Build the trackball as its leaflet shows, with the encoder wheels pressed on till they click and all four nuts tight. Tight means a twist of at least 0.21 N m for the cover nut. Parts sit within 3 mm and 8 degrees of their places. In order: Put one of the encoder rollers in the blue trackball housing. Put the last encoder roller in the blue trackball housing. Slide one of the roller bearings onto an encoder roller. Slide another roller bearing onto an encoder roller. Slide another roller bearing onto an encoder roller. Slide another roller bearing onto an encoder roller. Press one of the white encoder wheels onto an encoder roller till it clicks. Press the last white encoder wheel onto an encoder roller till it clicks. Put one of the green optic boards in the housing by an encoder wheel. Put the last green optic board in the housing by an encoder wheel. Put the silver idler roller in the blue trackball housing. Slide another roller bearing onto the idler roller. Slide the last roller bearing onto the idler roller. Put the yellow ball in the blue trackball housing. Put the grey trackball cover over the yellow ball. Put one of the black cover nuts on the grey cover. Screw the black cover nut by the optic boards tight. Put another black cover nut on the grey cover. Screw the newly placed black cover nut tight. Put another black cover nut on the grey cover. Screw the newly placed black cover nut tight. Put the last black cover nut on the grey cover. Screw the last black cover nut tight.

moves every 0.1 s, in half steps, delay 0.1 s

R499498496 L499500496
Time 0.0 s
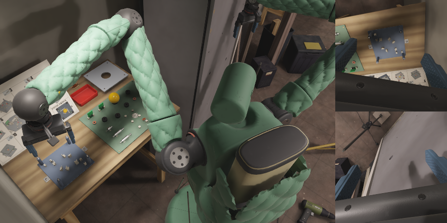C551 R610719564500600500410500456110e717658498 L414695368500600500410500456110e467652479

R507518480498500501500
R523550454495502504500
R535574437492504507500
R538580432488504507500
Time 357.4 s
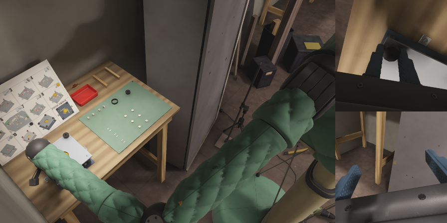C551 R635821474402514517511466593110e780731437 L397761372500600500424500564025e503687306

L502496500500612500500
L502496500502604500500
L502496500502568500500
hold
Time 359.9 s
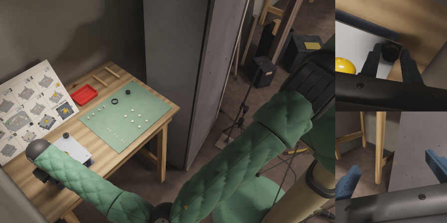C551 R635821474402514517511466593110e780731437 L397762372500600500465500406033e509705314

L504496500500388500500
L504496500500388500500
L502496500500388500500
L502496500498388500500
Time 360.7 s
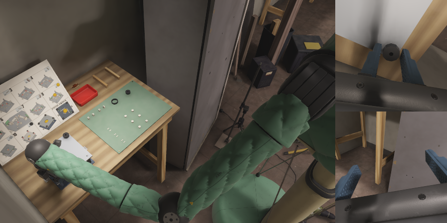C551 R635821474402514517511466593110e780731437 L397762371501600501597500475033e515725332

L504498502498458500500
L502496500
L502494498
L502494498500500502467
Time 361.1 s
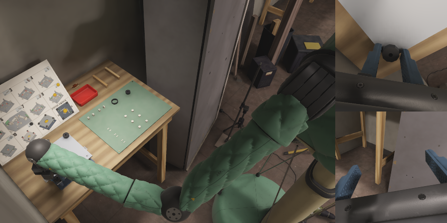C551 R635821474402514517511466593110e780731437 L397762372501600500600499504033e516727335

hold
hold
hold
hold
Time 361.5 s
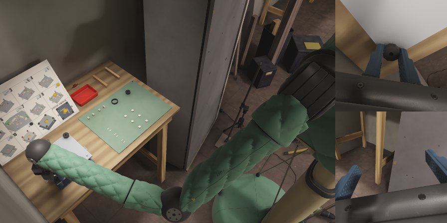C551 R635821474402514517511466593110e780731437 L397762371500600500600500504026e516727335

hold
L502496502500526500500
L502496502500570500500
L502496500500602500500
L504496500500612500500
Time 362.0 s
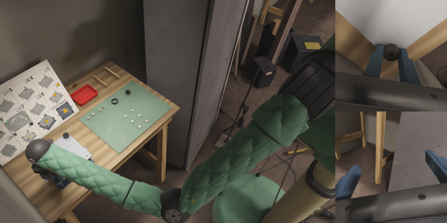C551 R635821474402514516511466593110e780731437 L397762372500600500596500471025e514722329

L504496500500612500500e483450449
L504496500500612500500
L504496500500614500500
L504496500500614500500
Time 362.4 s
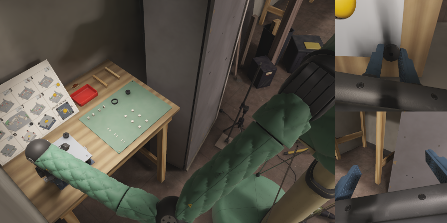C551 R635821474402514517511466593110e780731437 L397762372500600500552500415025e512714321

L504496500500614500500
L504496500500612500500
L504496500500614502500
L504496500500612502500
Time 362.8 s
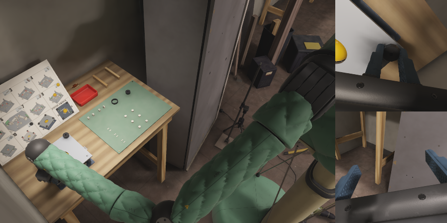C551 R635821474402514517511466593110e780731437 L397762372500600500461500408025e508702313

L504496500500610500500
L504496500498612500500
L504496500500612500500
L504496498500612500500
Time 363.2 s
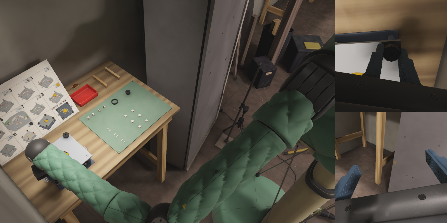C551 R635821474402514517511466593110e780731437 L397762372500600500410500457025e506696310

L504496498500614502500
L504496498500612502500
L502496500500614502500
L502496500500614502500
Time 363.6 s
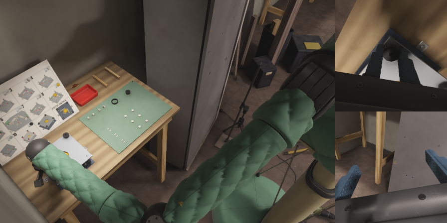C551 R635821474402514517511466593110e780731437 L397762372500600500412500547025e503688306

L502496500500614502500
L502496500500614500500
L502496498500590500500
L502496500500546500500
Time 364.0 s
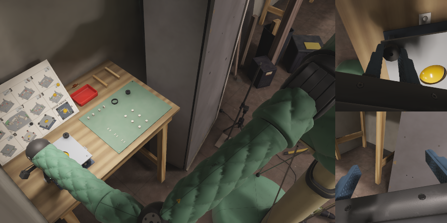C551 R635821474402514517511466593110e780731437 L397762372500600500474500596025e501683305

hold
L502496500
hold
L502496500502500500510
L502496500502500500508
hold
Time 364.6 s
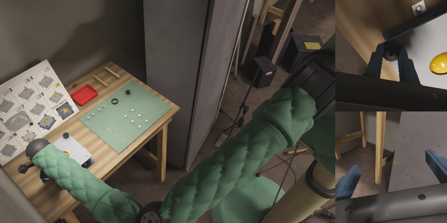C551 R635821474402514517511466593110e780731437 L397762372500600500485500599025e501683305

hold
hold
hold
L504496500500474502500
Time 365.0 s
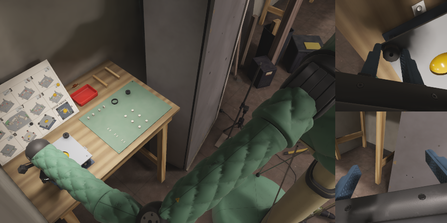C551 R635821474402514517511466593110e780731437 L397762371501600500485500599033e501683305

L504494500500430502500
L504494500500398500500
L504496500500390500500
L502498500500386500500
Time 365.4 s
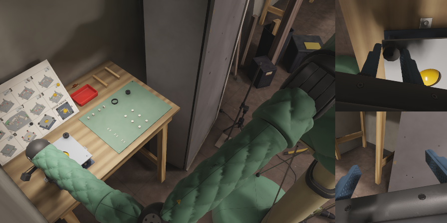C551 R635821474402514517511466593110e780731437 L397762372500600500428500569033e503686306

L502496500500388500500e509536515
L502496500500386500500
L504496500498386500500
L504496500498388500500
